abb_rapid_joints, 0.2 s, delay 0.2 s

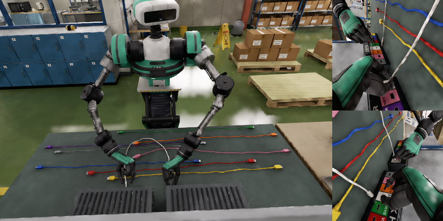R joints 37 38 -47 79 80 -34 -96, 601 -152 64, 70 0 -71, 1 100 0, 12, tips 15 28 124, 15 66 126, 6 44 74, -10 41 66, -21 39 59. L joints 65 29 -92 68 89 -13 -76, 620 48 45, 69 0 -73, 0 100 0, 0, tips 16 -37 124, 16 -57 126, 7 -45 63, -10 -43 56, -22 -42 51. Torso joints 337. Base. Camera 1079 38 795, -81 0 -59, 2 100 -3
T_ROB_R: MoveAbsJ [36.8,37.6,-46.9,78.8,79.9,-33.9,-95.9], vmax, fine, tool0;
T_ROB_R: g_MoveTo 12.2;
T_ROB_R: Set_thumb [14.7,27.6,123.9];
T_ROB_R: Set_index [15.3,65.9,125.6];
T_ROB_R: Set_middle [6.5,43.7,74.3];
T_ROB_R: Set_ring [-10.2,40.5,65.7];
T_ROB_R: Set_little [-21.2,39.1,59.4];
T_ROB_L: MoveAbsJ [64.9,28.7,-92.3,67.8,88.8,-13.3,-76.3], vmax, fine, tool0;
T_ROB_L: g_MoveTo 0.0;
T_ROB_L: Set_thumb [16.2,-36.8,123.7];
T_ROB_L: Set_index [15.7,-57.5,125.7];
T_ROB_L: Set_middle [6.7,-44.9,63.2];
T_ROB_L: Set_ring [-9.9,-43.2,56.1];
T_ROB_L: Set_little [-21.7,-42.2,50.8];
Set_torso [336.5];
Set_base [0.0,0.0,0.0];

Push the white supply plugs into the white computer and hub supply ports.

T_ROB_R: MoveAbsJ [36.9,37.3,-46.9,78.4,80.0,-33.9,-96.1], vmax, fine, tool0;
T_ROB_R: g_MoveTo 12.7;
T_ROB_R: Set_thumb [14.7,27.0,124.0];
T_ROB_R: Set_index [15.4,66.7,125.6];
T_ROB_R: Set_middle [6.4,43.6,74.3];
T_ROB_R: Set_ring [-10.3,40.5,65.7];
T_ROB_R: Set_little [-21.6,39.1,59.5];
T_ROB_L: MoveAbsJ [64.8,28.3,-91.7,66.8,89.9,-13.6,-77.8], vmax, fine, tool0;
T_ROB_L: g_MoveTo 0.1;
T_ROB_L: Set_thumb [17.1,-55.6,116.8];
T_ROB_L: Set_index [19.0,-37.3,117.5];
T_ROB_L: Set_middle [6.7,-44.1,64.0];
T_ROB_L: Set_ring [-10.8,-43.2,56.4];
T_ROB_L: Set_little [-21.3,-42.2,50.7];
Set_base [-0.1,0.0,0.0];
